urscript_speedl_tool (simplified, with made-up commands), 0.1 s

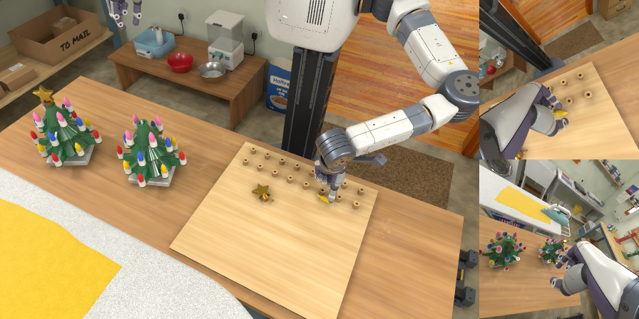R -297 459 907, 0 100 0, -77 0 -64, 11, tips 15 29 124, 15 65 126, 6 43 74, -10 40 66, -22 39 59. L 256 790 581, -1 95 -31, -26 -31 -92, 12, tips 15 -28 125, 15 -66 125, 7 -43 74, -10 -40 66, -21 -39 59. Base. Camera 843, 0 74 67, 100 0 0

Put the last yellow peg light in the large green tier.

right: speedl(in_tool([0.000, 0.000, 0.000, 0.00, 0.00, 0.00]), a=5)
right: rq_move(228)
right: set_thumb([0.000, 0.000, 0.000])
right: set_index([0.000, 0.000, 0.000])
right: set_middle([0.000, 0.000, 0.000])
right: set_ring([0.000, 0.000, 0.000])
right: set_little([0.000, 0.000, 0.000])
left: speedl(in_tool([-0.018, -0.005, 0.001, 0.36, -0.18, 0.58]), a=5)
left: rq_move(223)
left: set_thumb([0.000, 0.000, 0.000])
left: set_index([0.000, 0.000, 0.000])
left: set_middle([0.000, 0.000, 0.000])
left: set_ring([0.000, 0.000, 0.000])
left: set_little([0.000, 0.000, 0.000])
set_base([0.000, 0.000, 0.00])
